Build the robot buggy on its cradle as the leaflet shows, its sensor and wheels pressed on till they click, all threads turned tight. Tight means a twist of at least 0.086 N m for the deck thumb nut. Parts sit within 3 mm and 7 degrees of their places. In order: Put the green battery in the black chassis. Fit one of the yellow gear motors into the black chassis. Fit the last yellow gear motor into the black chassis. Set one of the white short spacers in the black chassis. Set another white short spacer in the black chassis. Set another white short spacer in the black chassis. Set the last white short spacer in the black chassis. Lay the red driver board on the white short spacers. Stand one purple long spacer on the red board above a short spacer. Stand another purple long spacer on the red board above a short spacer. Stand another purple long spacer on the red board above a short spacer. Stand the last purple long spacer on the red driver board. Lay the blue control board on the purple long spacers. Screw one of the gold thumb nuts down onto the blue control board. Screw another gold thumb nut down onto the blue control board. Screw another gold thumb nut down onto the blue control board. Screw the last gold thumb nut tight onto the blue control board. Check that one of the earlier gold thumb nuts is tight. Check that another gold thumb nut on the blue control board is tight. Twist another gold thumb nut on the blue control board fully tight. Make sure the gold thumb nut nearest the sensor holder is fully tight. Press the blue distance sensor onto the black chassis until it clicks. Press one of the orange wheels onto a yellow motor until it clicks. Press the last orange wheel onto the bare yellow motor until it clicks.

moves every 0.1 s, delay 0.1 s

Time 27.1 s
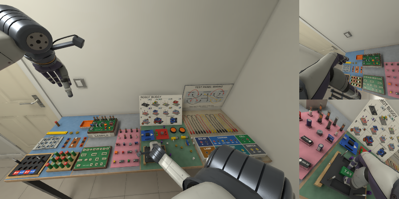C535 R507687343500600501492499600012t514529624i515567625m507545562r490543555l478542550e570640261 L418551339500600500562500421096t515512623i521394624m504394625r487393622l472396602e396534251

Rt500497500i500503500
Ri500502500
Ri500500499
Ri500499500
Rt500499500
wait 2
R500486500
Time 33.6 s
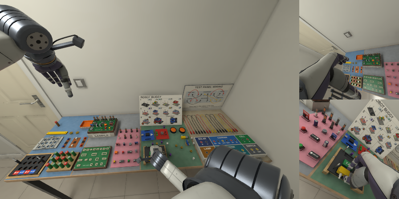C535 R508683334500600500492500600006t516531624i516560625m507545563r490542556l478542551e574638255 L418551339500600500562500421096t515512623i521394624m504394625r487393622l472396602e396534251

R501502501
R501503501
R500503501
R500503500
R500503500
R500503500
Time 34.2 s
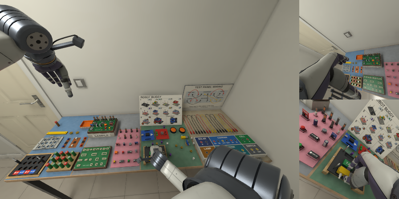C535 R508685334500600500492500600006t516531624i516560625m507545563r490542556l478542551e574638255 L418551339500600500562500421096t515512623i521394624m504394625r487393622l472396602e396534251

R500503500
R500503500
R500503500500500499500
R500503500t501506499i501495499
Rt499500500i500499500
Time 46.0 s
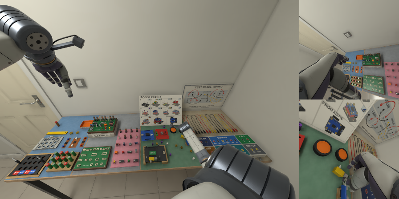C535 R577686382517598492542500591017t515524624i516569626m506544574r490540566l479539559e579635282 L418551339500600500562500421096t515512623i521394624m504394625r487393622l472396602e396534251

R500500500501500501500
hold
hold
R500497500500500502500
R500495500501501504500
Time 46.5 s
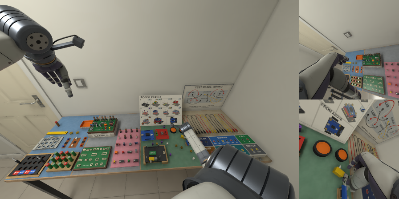C535 R577686382515599493542500591017t515524624i516569626m506544574r490540566l479539559e580635282 L418551339500600500562500421096t515512623i521394624m504394625r487393622l472396602e396534251

R501500499503501507500
R502508498505501510500
R502512499505501510500
R501512500504501507500t500506500i500494500
R500514500
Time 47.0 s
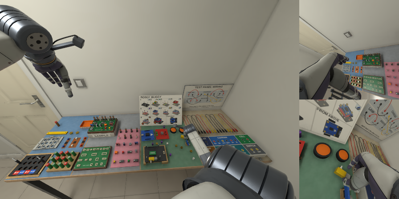C535 R577689382501600500543500590016t515526624i516568626m506544574r490540566l479539559e580635278 L418551339500600500562500421096t515512623i521394624m504394625r487393622l472396602e396534251

R500515499500500501500i500494500
R500510500t500504500i500493500
R500504500t499504500i500494500
Rt499500500i500497499
Rt500504499i501494498r500500499
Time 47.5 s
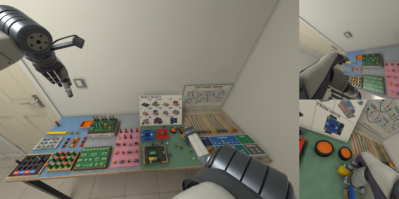C535 R577693382500600500543500590007t515530625i515561626m506544574r490540566l479539559e579636278 L418551339500600500562500421096t515512623i521394624m504394625r487393622l472396602e396534251

Rt501509497i501490496m500500497r500500497l500501498
Rt502513496i502489496l501500497
Rm500500497r500500497l501500497
R500492500500499500500i502489497m500500497r500500497l501501498
R499478500500498500500m500500497l501500498
R494464498500496500500m500500497r500500497l500500498e514493497
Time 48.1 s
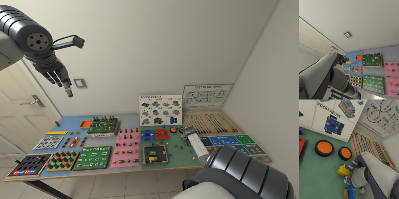C535 R577691382500600500542500591006t515531624i516560626m506544570r490540562l479540556e581635277 L418551339500600500562500421096t515512623i521394624m504394625r487393622l472396602e396534251

R484458494500494500500e514494495
R470462488500492500500i502488496m500500497r500501497l500500498e507497494
R457474484500492501500e498502492
R450485481500491500500m500500497r500501498l500501498
R446490480500491500500
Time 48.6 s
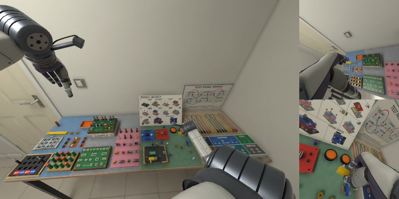C535 R563674376500600500532500595006t515531624i516560626m507544566r490541558l479539553e582635274 L418551339500600500562500421096t515512623i521394624m504394625r487393622l472396602e396534251

R446491480500491500500i501488496m500501497r500501498
R447491481500491501500
R446491481499491501500r500501499l500501499
R447492481499491500500
R446492480500491500500e483506502
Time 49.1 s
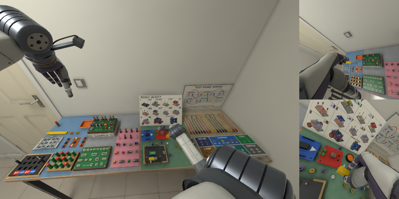C535 R536669366500600500516500599006t515531624i516560626m507545563r490542556l478541551e574639272 L418551339500600500562500421096t515512623i521394624m504394625r487393622l472396602e396534251

R446492480500491500500
R450496481500491500500
R454504483500491501500
R464518487500492501500
R476534492500493501500
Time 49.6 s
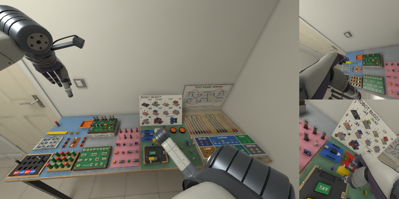C535 R510668356500600500500500600006t515531624i516560626m507545563r490542556l478541551e565641271 L418551339500600500562500421096t515512623i521394624m504394625r487393622l472396602e396534251

R489540496500494500500
R497535498500496500500
R500521500500498500500
hold
R500502500
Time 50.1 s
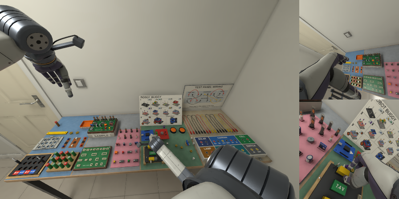C535 R506684354500600500492500600006t515531624i516560626m507545563r490542556l478541551e565642269 L418551339500600500562500421096t515512623i521394624m504394625r487393622l472396602e396534251

hold
hold
hold
R501500500
R502501500500500501500
R501502500
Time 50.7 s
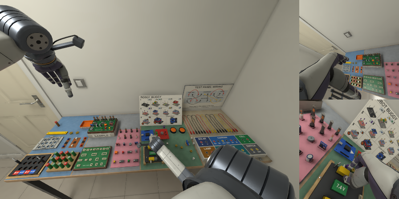C535 R506684354500600500492500600006t515531624i516560626m507545563r490542556l478541551e565641269 L418551339500600500562500421096t515512623i521394624m504394625r487393622l472396602e396534251

R500503500
R500504500
R500503500
R500503500
R500502500
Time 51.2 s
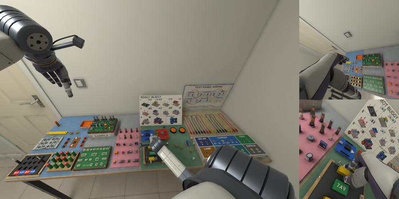C535 R506686354499600500492500600006t515531624i516560626m507545563r490542556l478541551e565641268 L418551339500600500562500421096t515512623i521394624m504394625r487393622l472396602e396534251

R500502500
R500502500t501508498i501491497r500501500
Rt500503499i500497499r500501500
Rt500499500i500501500r500499500
Rt500497500i500503500r500499500
Rt500497500i500503500
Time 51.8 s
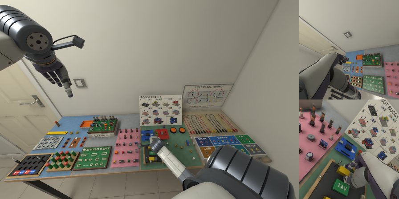C535 R506687354499600500492500600009t515530624i515562626m507545563r490542556l478541551e565641268 L418551339500600500562500421096t515512623i521394624m504394625r487393622l472396602e396534251

hold
Rt500501500i500503500m500500502r500499502l501499502
Rt500501500i500502500m500499507r500499506l501498505
Rm500499505l500499504
Rm500497505
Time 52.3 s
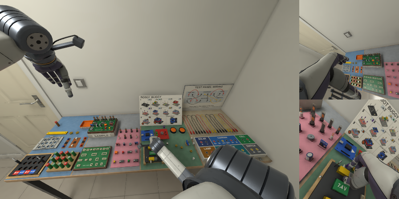C535 R506687354499600500492500600012t515529624i515566626m507544568r490541561l479540555e565641268 L418551339500600500562500421096t515512623i521394624m504394625r487393622l472396602e396534251

Rm500498504r500500502l500500502
Rr500500502
Rm500500502
Rm500501502r500500502l500500502
R500492500e503499504
R500478500r500500502
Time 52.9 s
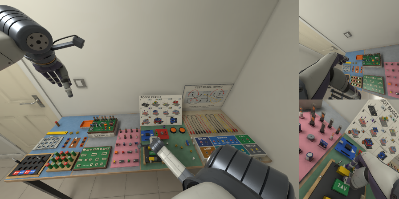C535 R506686354499600500492500600011t515529624i515566626m507542572r490541564l478540558e566641269 L418551339500600500562500421096t515512623i521394624m504394625r487393622l472396602e396534251

R505467499i500499499m499501501l501500501
R514464496m499501501r500499501
R528472493499500501500
R543487491499500502500
R552502489499500503500
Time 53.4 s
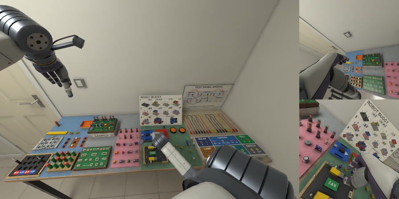C535 R514672352498600500492500600011t515529624i516565625m506543574r491540566l479540559e575638267 L418552339500600500562500421096t515512623i521394624m504394625r487393622l472396602e396534251

R556509488500500503500
R557511488500500503500
R556512488500500503500
R556512488500499503500
R556513488e537465479
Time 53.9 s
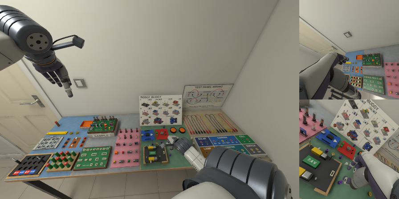C535 R543676347493600499492500600011t515529624i516565625m506543574r491540566l479540559e597625252 L418551339500600500562500421096t515512623i521394624m504394625r487393622l472396602e396534251

R556512489500500502500
R557512488500500503500
R556513488500500503500
R554514488500500503500
R545514491
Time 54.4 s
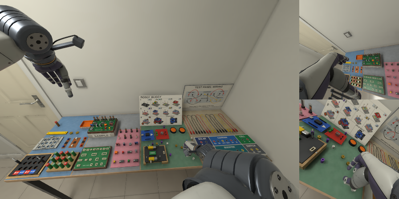C535 R571683341488599499491500600011t515529624i516565625m506543574r491540566l479540559e613605246 L418551339500600500562500421096t515512623i521394624m504394625r487393622l472396602e396534251

R530514494500500501500
R516512496
R506507498
hold
hold
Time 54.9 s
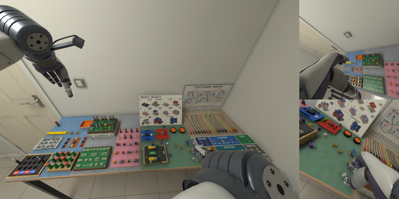C535 R583688339486599499491500600011t515529624i516565625m506543574r491540566l479540559e617600248 L418551339500600500562500421096t515512623i521394624m504394625r487393622l472396602e396534251

hold
R500505500
R500511500
R500515500
R500514500t500504500i500497500
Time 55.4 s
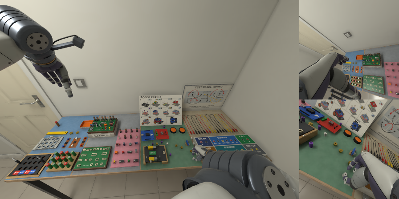C535 R583691339487599499491500600011t515529624i516565625m506543574r491540566l479540559e615602248 L418551339500600500562500421096t515512623i521394624m504394625r487393622l472396602e396534251

R501510500500500501500
R500505500t500504500
Rt500504500i500497500
Rt500504500
R500500500t500504500i500497500
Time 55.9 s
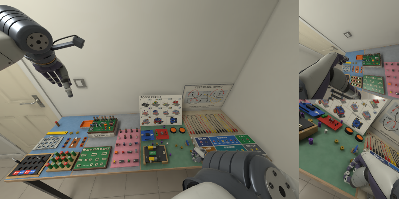C535 R583695339486599499491500600004t515534624i516562625m506543574r491540566l479540559e615603250 L418551339500600500562500421096t515512623i521394624m504394625r487393622l472396602e396534251

Rt500504500i500497500
Rt499500500i499500500
Rt500504499i500496499m500500499r499501498l500500499
Rt500504498m500500497r500500497l500500497
R499496500t501505499i501495499r500500497
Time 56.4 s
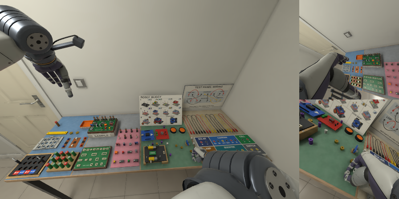C535 R583694339486599499491500600001t515536624i516560625m506544573r490540565l479540558e615603250 L418551339500600500562500421096t515512623i521394624m504394625r487393622l472396602e396534251

R496490501m500500497r500500497l500500498
R486484504m500500497l500501498
R471482508m500500497r500501498
R458482511r500501498
R452483513501500500500
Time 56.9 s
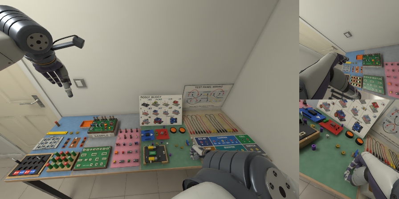C535 R574688341486599499491500600001t515536625i516560625m506544569r490541561l478541555e611608247 L418551339500600500562500421096t515512623i521394624m504394625r487393622l472396602e396534251

R450483513
R450484513
R449484513
R450484513501500500500
R451483513
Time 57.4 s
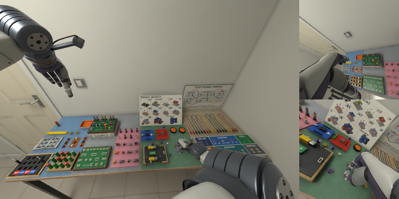C535 R549680347486599500491499600001t515536625i516560625m506544568r490541560l478541555e598624252 L418551339500600500562500421096t515512623i521394624m504394625r487393622l472396602e396534251

R450483513
R450484513501500501500
R452487513
R460492511e474516522
R472499508
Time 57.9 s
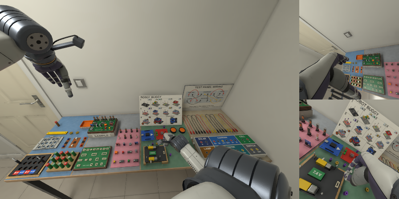C535 R524672353485599502491497600000t515536625i516560625m506544568r490541560l478541555e582635263 L418551339500600500562500421096t515512623i521394624m504394625r487393622l472396602e396534251

R485503504
hold
hold
hold
R500500500
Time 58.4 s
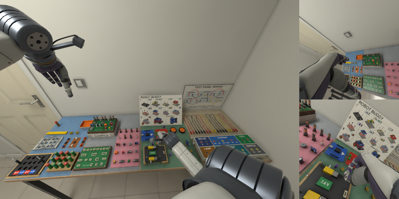C535 R518672355485599502491497600000t515536625i516560625m506544568r490541560l478541555e579637265 L418551339500600500562500421096t515512623i521394624m504394625r487393622l472396602e396534251

hold
R500501500
R500502500500499499500
R500503500
R500503500
R500503500
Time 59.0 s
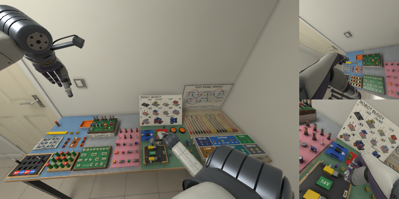C535 R518673355486599501490497599000t515536625i516560625m506544568r490541560l478541555e579637265 L418551339500600500562500421096t515512623i521394624m504394625r487393622l472396602e396534251

R500503500
R500504500
R500506500
R500506500
R500506500
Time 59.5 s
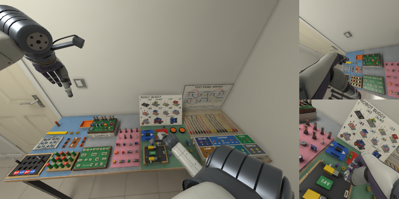C535 R518676355486599501490497600000t515536625i516560625m506544568r490541560l478541555e579637265 L418551339500600500562500421096t515512623i521394624m504394625r487393622l472396602e396534251

R500506500
R500506500
R500506500
R500506500
R500506500
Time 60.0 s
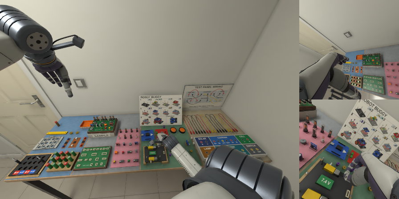C535 R518679355486599501490497600000t515536625i516560625m506544568r490541560l478541555e578637264 L418551339500600500562500421096t515512623i521394624m504394625r487393622l472396602e396534251

R500506500
R500506500
R500506500
R500506500
R500506500
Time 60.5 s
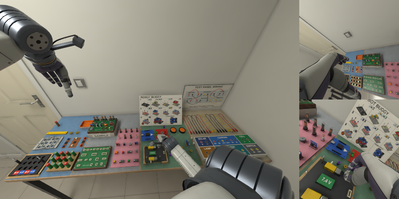C535 R518682355486599501490497600000t515536625i516560625m506544568r490541560l478541555e578637264 L418551339500600500562500421096t515512623i521394624m504394625r487393622l472396602e396534251

R500506499
R500506499
R500506500
R500506500
R500504500
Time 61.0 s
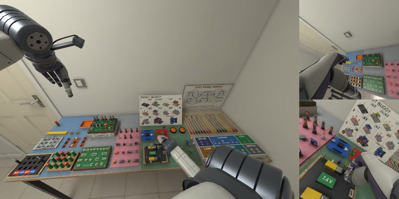C535 R518685355486599501490497600000t515536625i516560625m506544568r490541560l478541555e577637263 L418551339500600500562500421096t515512623i521394624m504394625r487393622l472396602e396534251

R500503500
R500502500
R500502500t501504499i500497499m500500499
Rt500501500i500499500
R500501500t500499500i500501500m500500501
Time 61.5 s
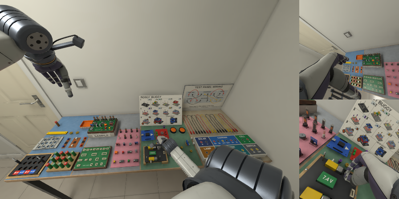C535 R518686355486599501490497600001t515536625i516560626m506544568r490541560l478541555e577638263 L418551339500600500562500421096t515512623i521394624m504394625r487393622l472396602e396534251

Rt500497500i500503500m500500501
Rt500495500i500505500
Rt500496500
Rt500496500i499501500m500500502r500500502l500500502
Rr500499503
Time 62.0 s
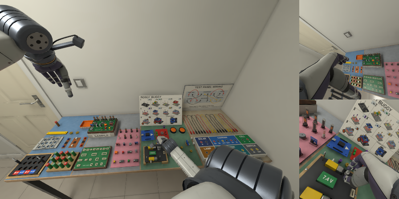C535 R518686355486599501490497600009t515531625i516565626m506544569r490541561l478541555e577638263 L418551339500600500562500421096t515512623i521394624m504394625r487393622l472396602e396534251

Rm500500502r500498503
Rm500500502r500499503l500500502
Rm500500502
Rm500500502
Rm500500502r500501502l501499502
Rm500500502
R500496500500499500500l500499501
R501490501500496500500
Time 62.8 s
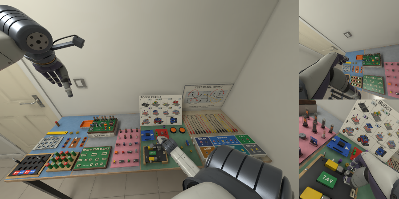C535 R518686355486599501490497599009t515530625i515564626m506543574r490540566l479540559e577637263 L418551339500600500562500421096t515512623i521394624m504394625r487393622l472396602e396534251

R504488502500491500500t500499500i500501500
R507492504500487500500
R510497507500483500500
R512499508500481500500
R513501508499480500500
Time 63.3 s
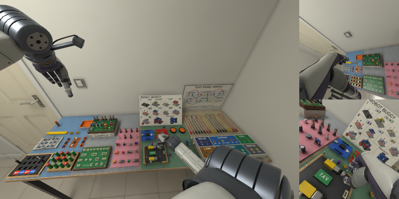C535 R521682357486599499470497595011t515529625i515565626m506544574r490540566l478539559e591630273 L418551339500600500562500421096t515512623i521394624m504394625r487393622l472396602e396534251

R512501508499481500500
R513502509500480500500
R513502508500480500500
R513502508499480500500
R512502508499481500500
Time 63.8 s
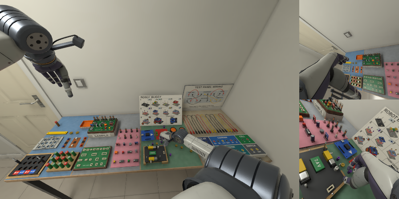C535 R527683361488599494438498579011t515529625i515565626m506544574r490540566l478539559e605613291 L418551339500600500562500421096t515512623i521394624m504394625r487393622l472396602e396534251

R512502508499481500500
R512503507499480499500
R512503508500480499500
R512504508500480500500
R510505506499481500500
